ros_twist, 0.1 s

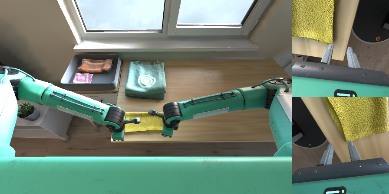R 367 -110 804, 0 -1 -100, 97 -25 0, 39. L 350 127 798, 1 0 -100, -100 -1 -1, 36. Base. Head 0 54. Camera 128 0 1459, 58 0 -81, 0 -100 0

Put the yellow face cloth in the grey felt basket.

right_twist: {linear: {x: 0.031, y: 0.002, z: 0.052}, angular: {x: -0.01, y: 0.00, z: -0.59}}
right_gripper: {position: 0.042}
left_twist: {linear: {x: 0.017, y: 0.055, z: 0.109}, angular: {x: 0.00, y: 0.00, z: 0.00}}
left_gripper: {position: 0.036}
cmd_vel: {linear: {x: 0.000, y: 0.000}, angular: {z: 0.00}}
head: {pan: 0.00, tilt: 0.00}
